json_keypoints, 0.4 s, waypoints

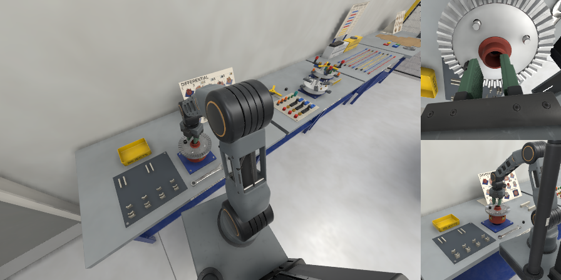R 466 39 1022, 1 0 -100, -78 -62 -1, 28. Base. Camera 11 137 1564, 58 -25 -77, -39 -92 0
{"arm": {"points": [464.0, 38.8, 1141.7, 484.7, 53.9, 1022.0, 446.8, 23.9, 1021.4]}, "base": [0.0, 0.0, 0.000]}

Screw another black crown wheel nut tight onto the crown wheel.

{"arm": {"points": [399.0, -72.3, 1121.0, 415.3, -54.2, 1001.1, 385.6, -92.4, 1001.0]}}
